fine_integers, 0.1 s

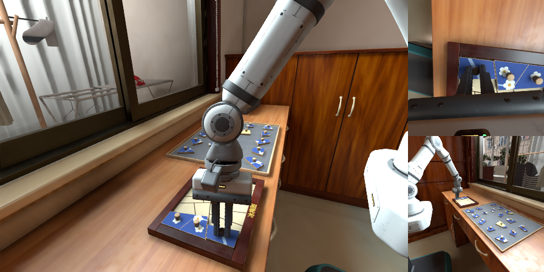R 433 367 41, -8 16 -98, 93 37 -2, 12. Camera 289 633 369, 53 -76 -37, -83 -56 -3
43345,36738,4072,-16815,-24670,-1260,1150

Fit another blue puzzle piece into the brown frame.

43260,36760,3817,-16816,-24672,-1278,32
